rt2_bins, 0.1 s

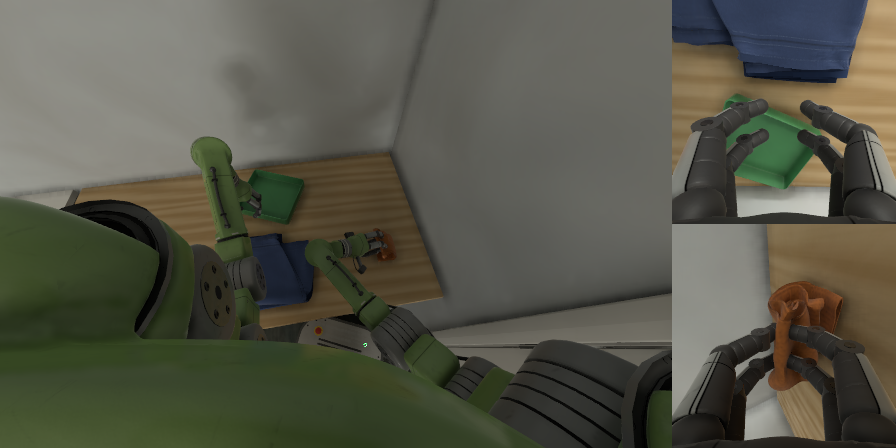R 450 -51 60, 53 -72 -46, -21 41 -89, 3, tips 19 -9 147, 18 10 142, -18 7 143, -18 -12 146. L 403 406 157, 0 0 -100, -41 91 1, 32, tips 18 24 147, 18 -24 146, -18 -24 146, -18 24 146. Base. Camera 95 19 794, 46 12 -88, 26 -97 0

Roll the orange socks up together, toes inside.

0 127 130 126 128 132 132 255 128 128 128 128 128 128 128 128 128 128 128 128 128 128 128 128 128 128 190 128 128 128 128 128 128 128 128 128 128 128 128 128 128 128
